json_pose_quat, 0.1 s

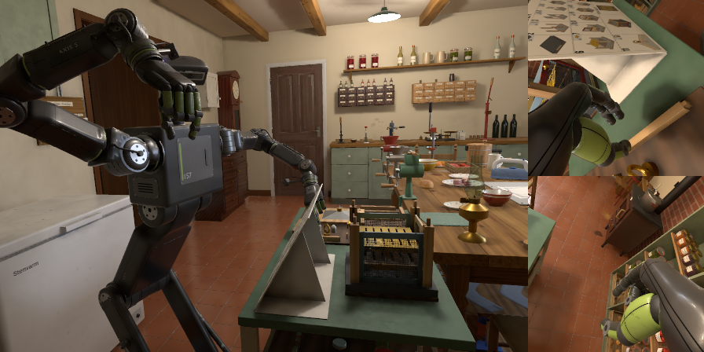R 374 -357 487, 0 0 -100, 100 0 0, 22, tips 15 21 124, 15 72 125, 6 43 74, -10 40 66, -21 39 60. L 347 399 95, 29 7 -95, -27 96 -1, 30, tips 15 -25 125, 23 -69 126, 6 -69 125, -10 -40 66, -22 -39 59. Base. Camera 847 -871 514, -49 85 -17, 87 49 -4
{"right": {"position": [0.374, -0.357, 0.487], "rotation": [0.001, -0.707, -0.707, 0.000], "gripper": 0.022, "thumb": [0.015, 0.021, 0.124], "index": [0.015, 0.072, 0.125], "middle": [0.006, 0.043, 0.074], "ring": [-0.010, 0.040, 0.066], "little": [-0.021, 0.039, 0.060]}, "left": {"position": [0.347, 0.399, 0.095], "rotation": [0.152, -0.135, 0.979, 0.017], "gripper": 0.030, "thumb": [0.015, -0.025, 0.125], "index": [0.023, -0.069, 0.126], "middle": [0.006, -0.069, 0.125], "ring": [-0.010, -0.040, 0.066], "little": [-0.022, -0.039, 0.059]}, "base": [0.000, 0.000, 0.000]}

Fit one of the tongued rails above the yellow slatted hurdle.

{"right": {"position": [0.375, -0.357, 0.487], "rotation": [0.001, -0.707, -0.707, 0.001], "middle": [0.006, 0.043, 0.075]}, "left": {"position": [0.346, 0.400, 0.070], "rotation": [0.153, -0.133, 0.979, 0.022], "index": [0.023, -0.070, 0.126], "middle": [0.006, -0.070, 0.125], "ring": [-0.010, -0.040, 0.065], "little": [-0.021, -0.039, 0.060]}}
